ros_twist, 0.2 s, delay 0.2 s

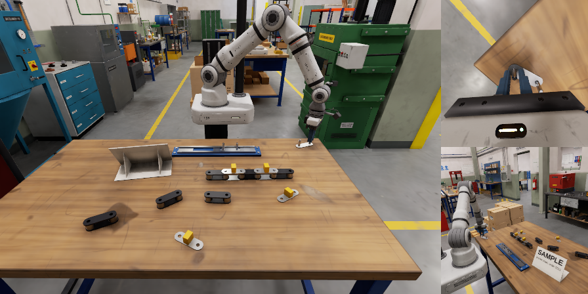R 329 473 32, 0 0 -100, 81 -58 0, 17. Base. Camera 1268 33 551, -86 0 -51, 0 100 -1

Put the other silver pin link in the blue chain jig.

twist: {linear: {x: 0.001, y: 0.002, z: -0.003}, angular: {x: 0.00, y: 0.00, z: 0.00}}
gripper: {position: 0.000}
cmd_vel: {linear: {x: 0.000, y: 0.000}, angular: {z: 0.00}}
